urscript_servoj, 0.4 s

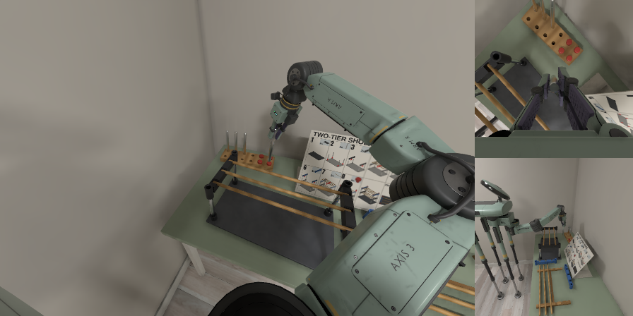R joints 45 109 -77 88 -71 83 1, 807 83 290, 24 25 -94, 73 -68 0, 15. Torso joints 604. Base. Camera 236 29 624, 72 26 -64, 34 -94 0
servoj([0.7833, 1.9048, -1.3407, 1.5396, -1.2455, 1.4441, 0.0156])
rq_move(224)
set_torso([0.604])
set_base([0.000, 0.000, 0.0000])

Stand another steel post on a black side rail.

servoj([1.0030, 1.8987, -1.2332, 1.5831, -1.1707, 1.5409, -0.1469])
rq_move(255)
